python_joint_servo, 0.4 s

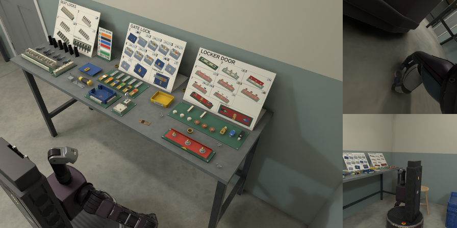R joints 32 49 -94 71 132 -28 -114, 296 -202 1, 0 1 -100, 0 100 1, 13, tips 14 21 91, 14 56 92, 5 37 56, -9 35 50, -18 34 45. Torso joints 80. Base. Camera -258 -857 1803, 59 43 -68, 59 -81 0
arm.servo_j([0.562, 0.850, -1.642, 1.244, 2.300, -0.493, -1.998])
arm.gripper.move(0.013)
arm.move_thumb(0.014, 0.021, 0.091)
arm.move_index(0.014, 0.056, 0.092)
arm.move_middle(0.005, 0.037, 0.056)
arm.move_ring(-0.009, 0.035, 0.050)
arm.move_little(-0.018, 0.034, 0.045)
torso.move(0.080)
base.move(0.000, 0.000, 0.000)

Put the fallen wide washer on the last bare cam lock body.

arm.servo_j([0.599, 0.891, -1.673, 1.324, 2.266, -0.472, -1.936])
arm.gripper.move(0.000)
arm.move_thumb(0.014, 0.024, 0.090)
arm.move_index(0.015, 0.051, 0.091)
arm.move_ring(-0.009, 0.035, 0.049)
arm.move_little(-0.017, 0.034, 0.045)
